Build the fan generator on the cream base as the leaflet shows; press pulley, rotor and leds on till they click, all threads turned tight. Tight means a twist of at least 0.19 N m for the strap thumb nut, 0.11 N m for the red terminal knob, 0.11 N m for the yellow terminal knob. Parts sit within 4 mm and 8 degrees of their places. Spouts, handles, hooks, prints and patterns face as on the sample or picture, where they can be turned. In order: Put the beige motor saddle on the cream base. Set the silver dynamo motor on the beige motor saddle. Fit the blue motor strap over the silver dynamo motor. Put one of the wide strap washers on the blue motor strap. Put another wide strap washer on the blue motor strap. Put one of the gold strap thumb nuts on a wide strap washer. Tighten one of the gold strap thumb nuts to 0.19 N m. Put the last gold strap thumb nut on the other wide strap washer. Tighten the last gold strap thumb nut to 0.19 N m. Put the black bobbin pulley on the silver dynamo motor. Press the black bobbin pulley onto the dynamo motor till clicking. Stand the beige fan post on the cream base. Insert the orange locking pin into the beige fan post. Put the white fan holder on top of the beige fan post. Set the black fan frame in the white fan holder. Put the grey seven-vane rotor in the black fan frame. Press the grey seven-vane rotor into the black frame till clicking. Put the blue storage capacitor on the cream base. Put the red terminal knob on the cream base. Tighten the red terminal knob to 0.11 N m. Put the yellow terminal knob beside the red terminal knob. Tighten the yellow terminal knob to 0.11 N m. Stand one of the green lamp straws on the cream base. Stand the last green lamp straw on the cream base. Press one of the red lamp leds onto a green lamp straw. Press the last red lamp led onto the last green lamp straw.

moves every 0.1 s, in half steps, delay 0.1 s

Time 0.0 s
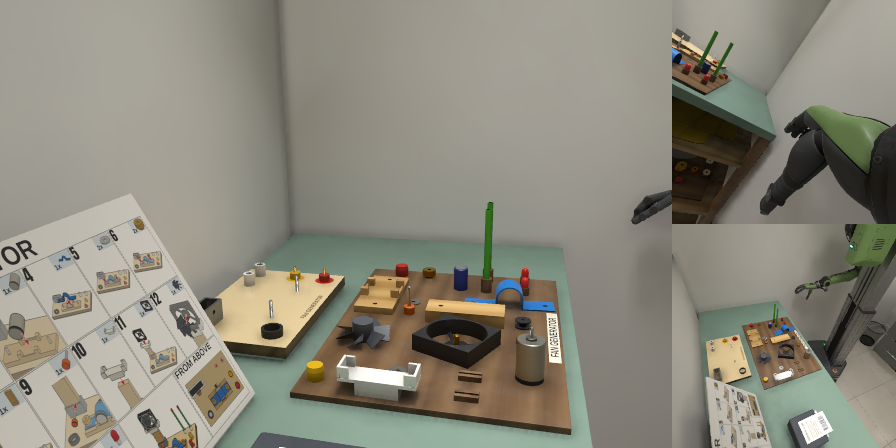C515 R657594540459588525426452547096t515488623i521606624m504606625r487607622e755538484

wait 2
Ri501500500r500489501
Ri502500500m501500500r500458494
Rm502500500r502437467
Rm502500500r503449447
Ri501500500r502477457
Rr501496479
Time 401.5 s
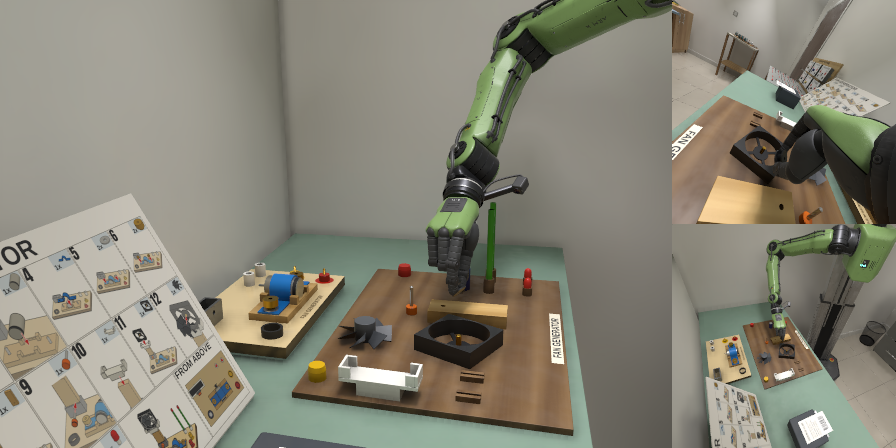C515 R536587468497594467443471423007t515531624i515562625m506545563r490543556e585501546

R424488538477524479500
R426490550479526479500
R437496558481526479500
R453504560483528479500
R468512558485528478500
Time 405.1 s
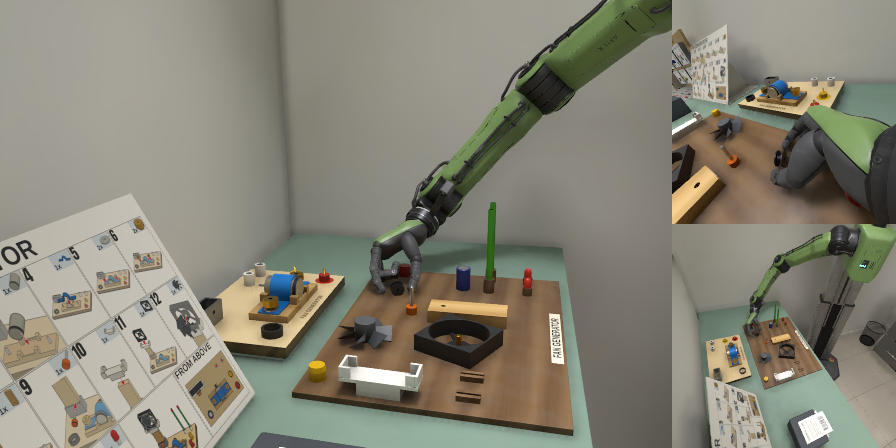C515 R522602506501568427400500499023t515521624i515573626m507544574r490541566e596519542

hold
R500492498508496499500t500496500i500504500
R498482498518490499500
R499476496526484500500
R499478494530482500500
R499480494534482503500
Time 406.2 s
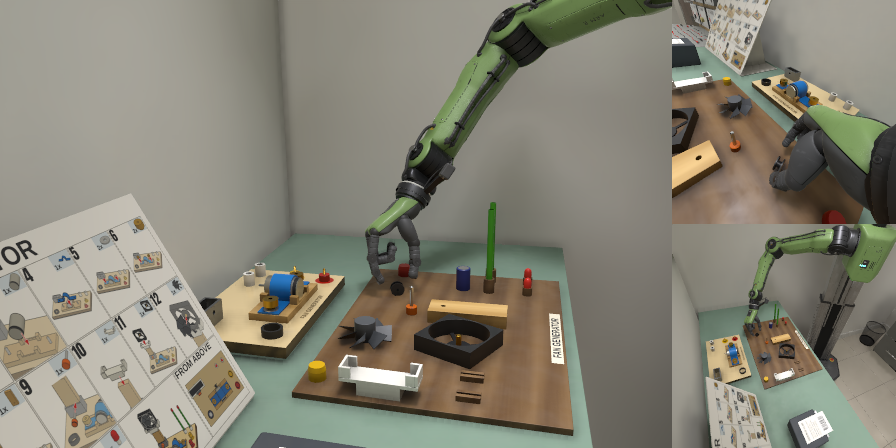C515 R521596505513594468404504473028t515517624i515577626m506544574r490541566e581495545

R501492492532480504500
R501492492531480506500
R501494494533482509500
R503496494533486511500
R503498494530496516500
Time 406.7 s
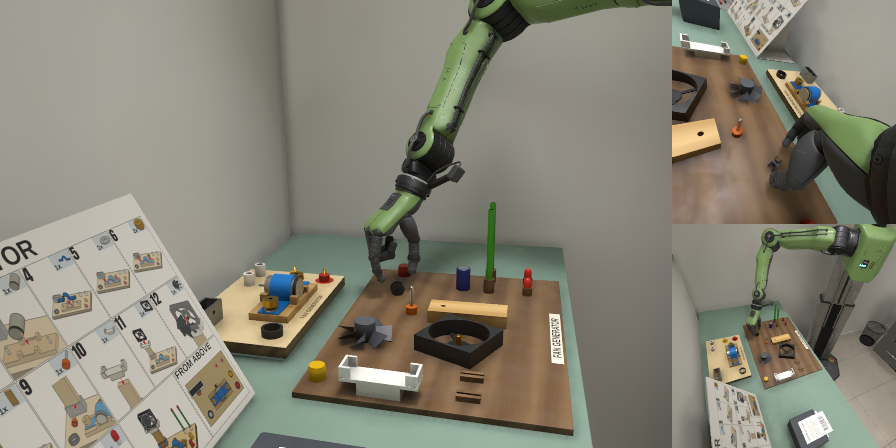C515 R522595505509600498409508460028t515517624i515577626m506544574r490541566e571484540

R505498495525506522500
R505496497517518525500
R504498501511526524500
R504500501509528521500
R503504496514530518500
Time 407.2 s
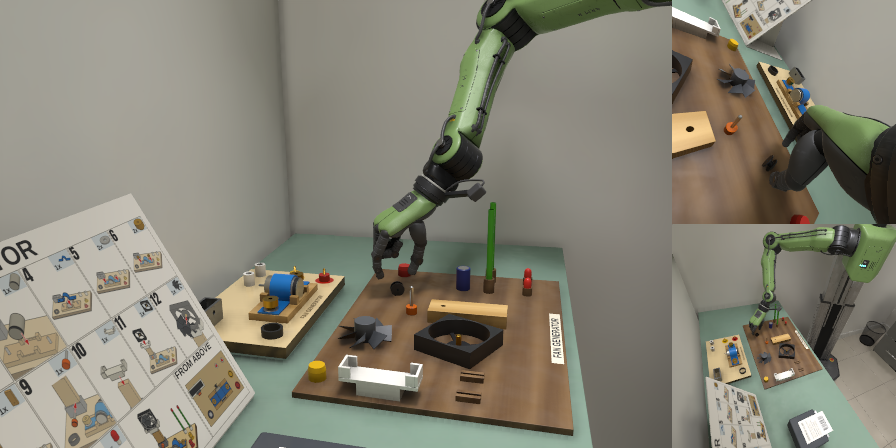C515 R522595505491599514403495475028t515517624i515577626m506544574r490541566e580494545

R501508494518530515500
R499512494523530507500t501503500i500496500
R497516494526524500500t500506499i500495499
R497518494527516492500t500503500i500497500
R497516495524508487500t500506499i500494499r500500499
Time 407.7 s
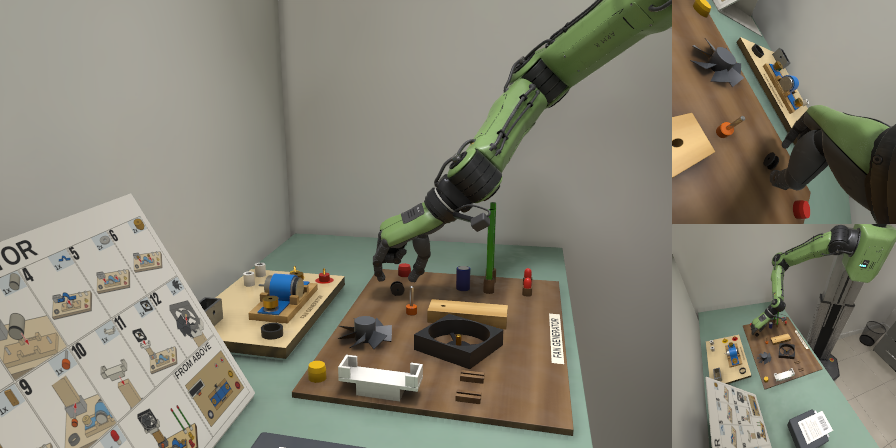C515 R522598504493593536400494496022t515521624i515573625m506544574r490541566e594522539

R496512497520504489500t500498500i500501500r500499500
R498508500t500499500i500501500
R500502500505500497500r500500501
Rt500499501
hold
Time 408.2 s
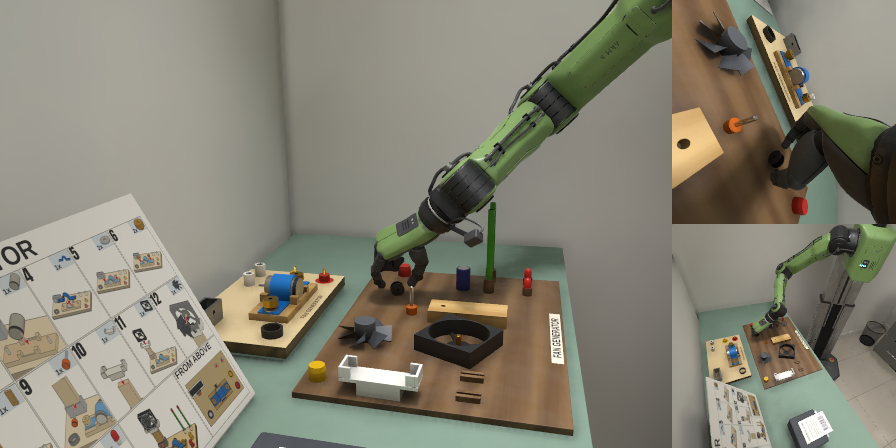C515 R522600504499590544400500498023t515520625i515573625m507544574r490540566e595529534

R500500500
R500504500502500498500t500506499i500495499r500500499
R500508498505498495500t501501500i500499500
R501510496507498493500t501507499i501495500m500500499
R501510496507498493500t500498501i500502501m500500501
Rt500498500m500500501r500500501
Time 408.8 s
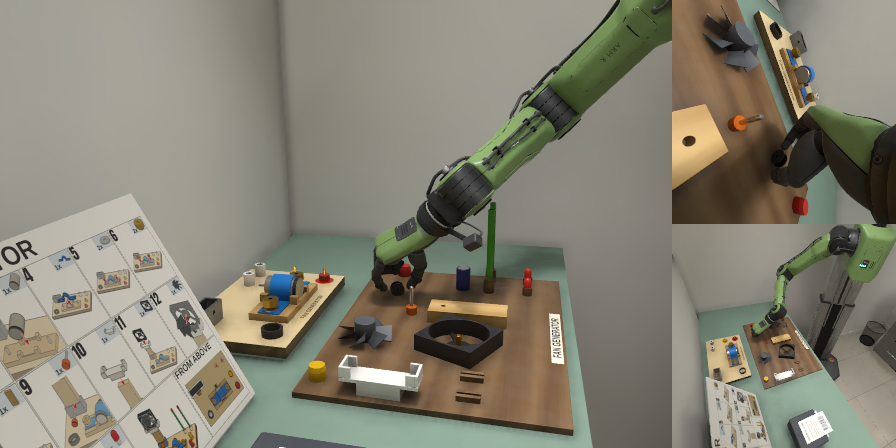C515 R522602504503588548400505496018t515524624i516571625m507543574r490540566e595532531

hold
R500500500500500500500
Rt500505500i500494500
Rt500505500
Ri500494500
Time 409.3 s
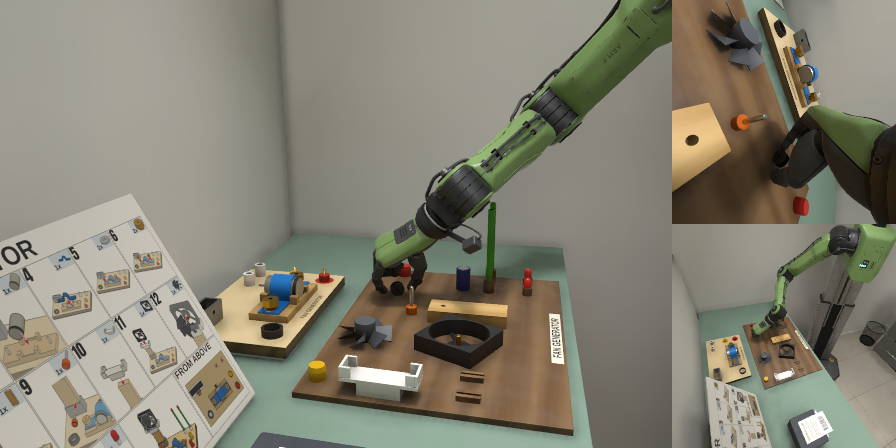C515 R522602504503587548400505496016t515525624i516568626m507544575r490540566e595532530

Rt500504500i500494500
Rt500504500i500494500
Ri500494500
Rt500504500i501493500
Rt500502499i501495498r500500499
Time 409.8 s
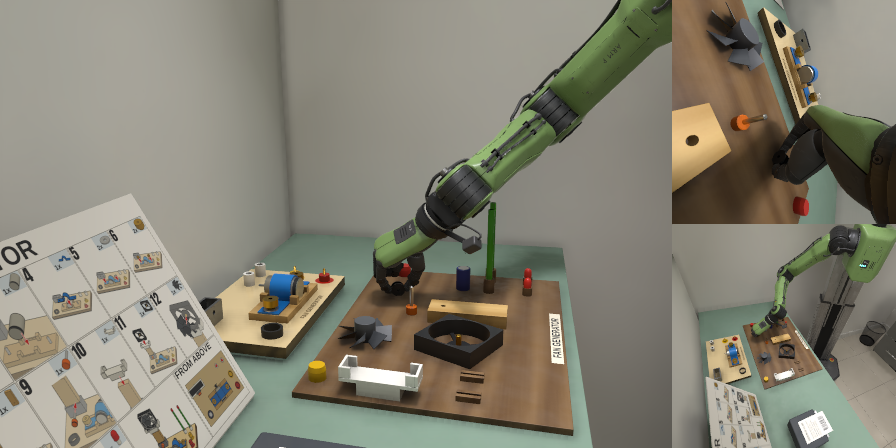C515 R522602504503588548400505496008t515529625i516561627m507544575r490540566e595532530

Rt501510497i502489496m500500497r500500498
Rt501517494i502484493r500500497
Rt502519494i503483494m500500497r500500497
Rm500500497r500500497
Rm500500497r500500497
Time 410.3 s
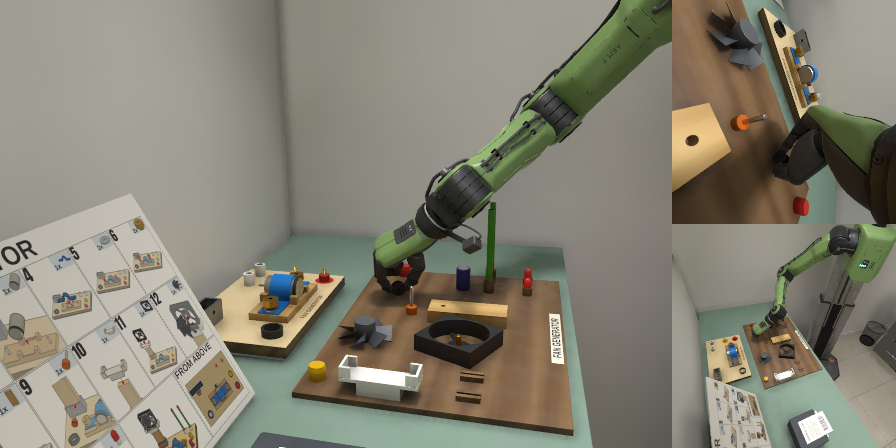C515 R522602504503587548400505496006t515531624i517559625m507544571r490540563e595532530

Rm500500497r500500497
Ri501483493m500500497r500500497
R500494500500506500500
R500486500502516500500m500500497r500501497
R492472497499514506500
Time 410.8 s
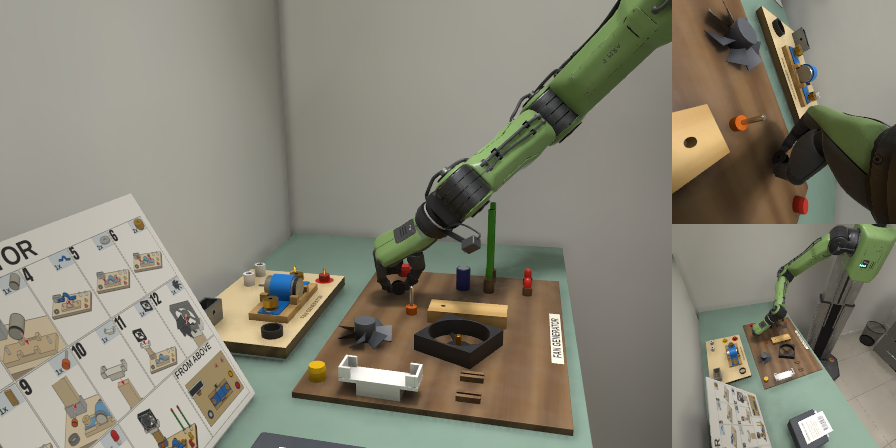C515 R522601504505587549400505501006t515530624i516559625m507544567r490541558e594533530

R477458493496504512500t503517495m500500497
R467450489496488516500r500501499
R463448487496476516500
R464450483496468516500i502484494m500501498r500501499
R462452481496464516500
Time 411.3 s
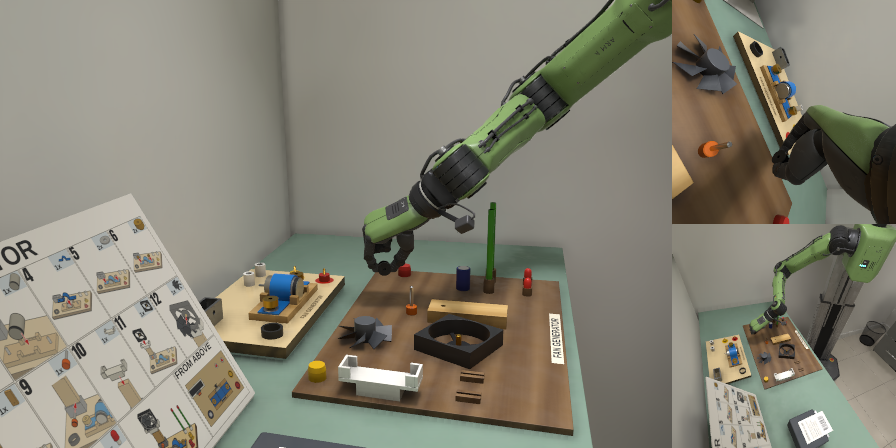C515 R514589501489588545401492490006t516530624i516559625m507544564r490542556e589523535

R465452479496464514500
R465454479499464510500
R465456479503464508500
R465454479505462507500
R465454477505462505500
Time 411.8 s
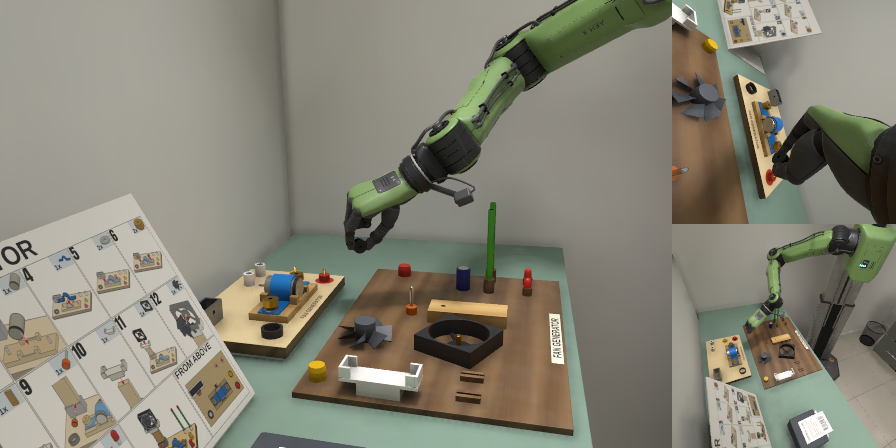C515 R503577495467586538411484458006t516530624i516559625m507545562r490543556e580505541

R461454476506462503500
R455456474506462503500
R452456469504462501500
R446454466500464498500
R443450464497464495500
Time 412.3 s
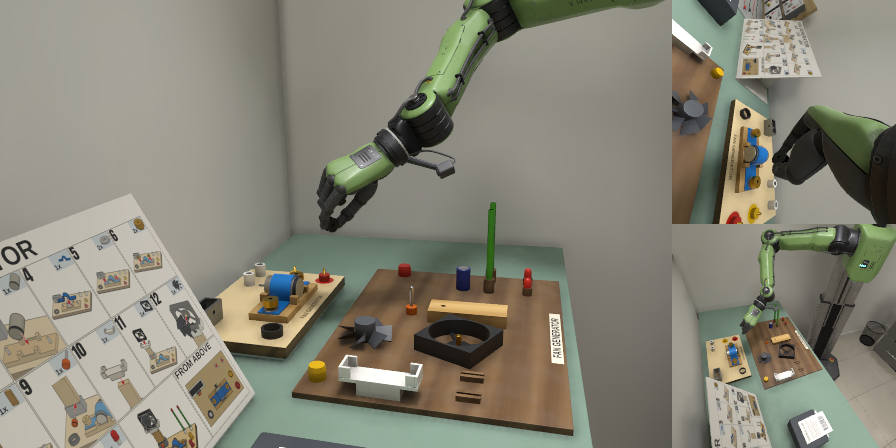C515 R489564486454585526432485428006t516530624i516559625m507545562r490543556e567482536

R442448466491464493500
R448446470487466490500
R450438479490466488500
R452428483496466487500
R454422485506468487500
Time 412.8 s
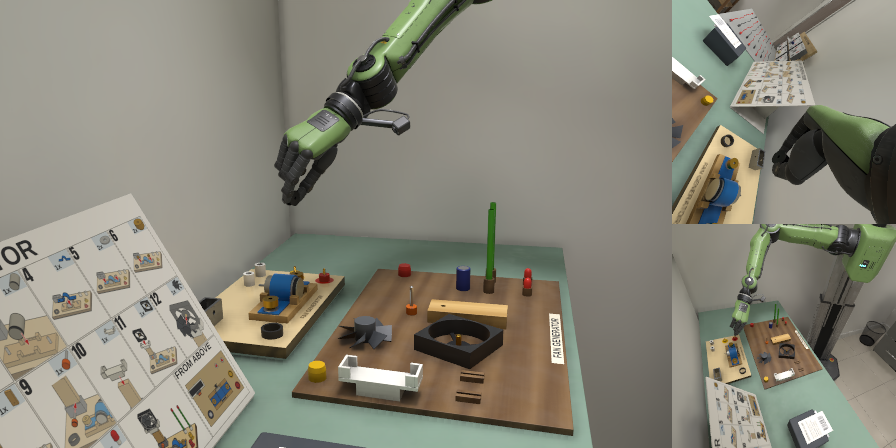C515 R477550480457590507453485413006t516530624i516559625m507545562r490543556e559467527

R454422483516472490500
R450424481525476493500
R447428474531478496500
R444432466533482499500
R445432458532484502500
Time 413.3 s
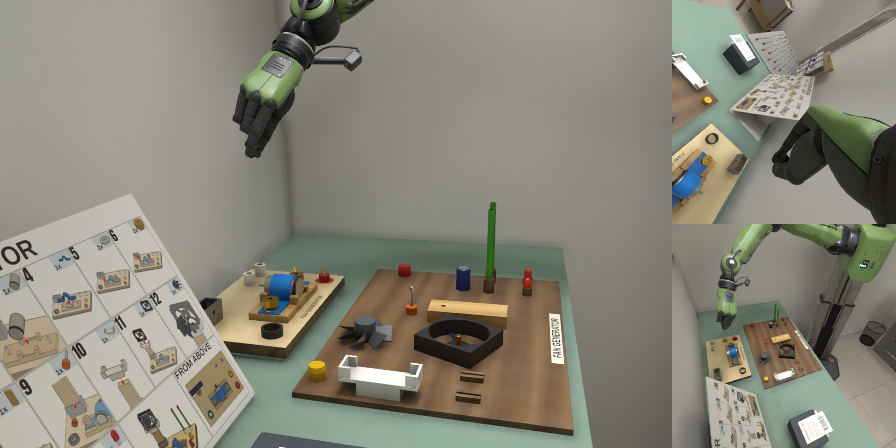C515 R464531475460590518473507404006t516530624i516559625m507545562r490543556e550452504

R452438455528488504500
R463450459522490503500
R478468469514494504500
R490486486
hold
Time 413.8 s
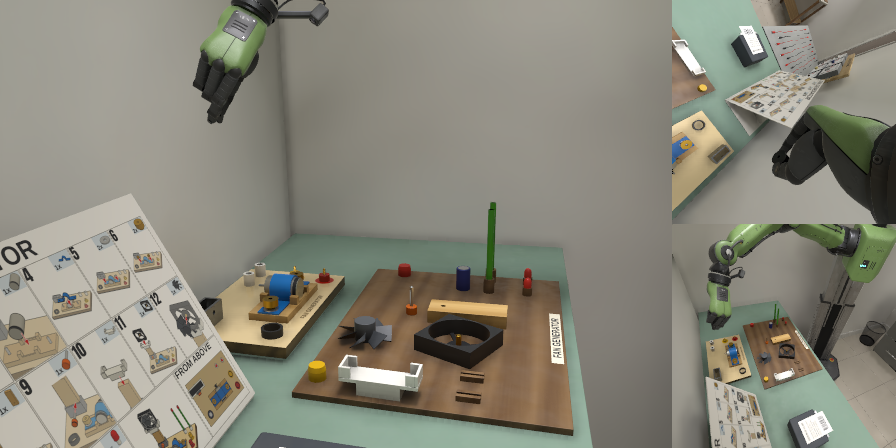C515 R455520466456585529480522405006t516530624i516559625m507545562r490543556e547451487

R502500502500500500500
hold
hold
R500498498 B500500494
B500500480
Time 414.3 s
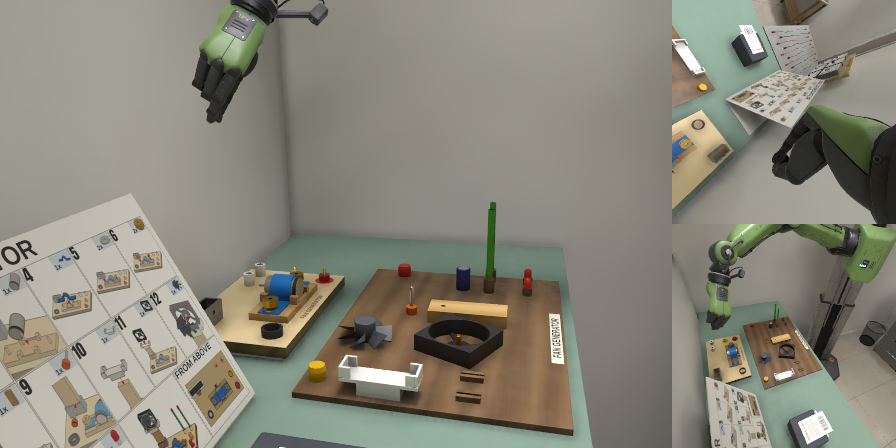C515 R455520467456585529480522405006t516530624i516559625m507545562r490543556e547451487

R501500504 B500500464
R501500508 B500500455
B500500460
B500500477
R501498494
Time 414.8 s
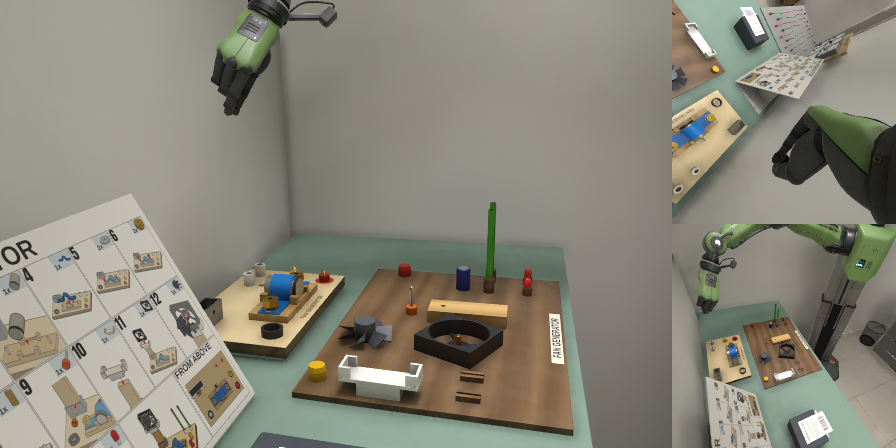C515 R458520495460585534468521408006t516530624i516559625m507545562r490543556e551451503

R500500488
hold
hold
hold
hold
